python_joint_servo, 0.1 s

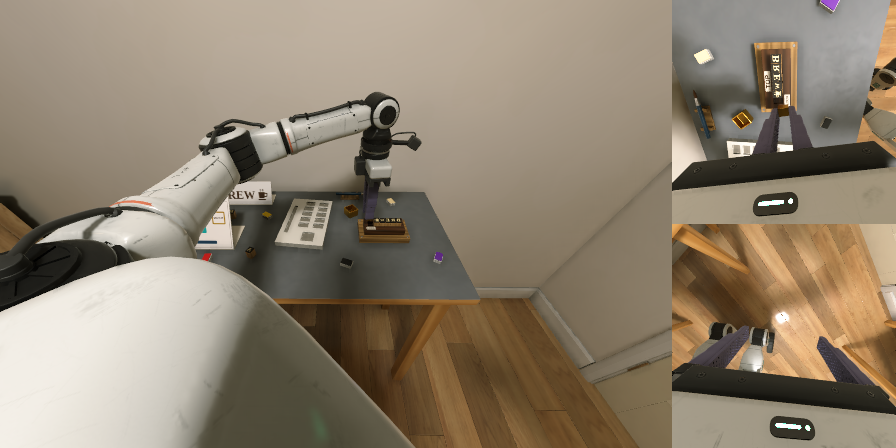R joints 122 64 -107 123 -72 93 -123, 360 -270 947, 0 0 -100, 0 -100 0, 128. L joints 83 48 -75 76 84 -99 -12, 542 344 874, -1 -1 -100, -62 -78 1, 19. Torso joints 284. Head 45 41. Camera 130 60 1261, 53 53 -66, 71 -71 0
right.servo_j([2.124, 1.120, -1.860, 2.149, -1.259, 1.622, -2.139])
right.gripper.move(0.128)
left.servo_j([1.454, 0.846, -1.301, 1.327, 1.460, -1.730, -0.212])
left.gripper.move(0.019)
torso.move(0.284)
head.move(0.785, 0.720)

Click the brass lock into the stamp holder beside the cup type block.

right.servo_j([2.125, 1.120, -1.860, 2.149, -1.258, 1.622, -2.139])
left.servo_j([1.430, 0.827, -1.314, 1.276, 1.436, -1.689, -0.359])
left.gripper.move(0.000)
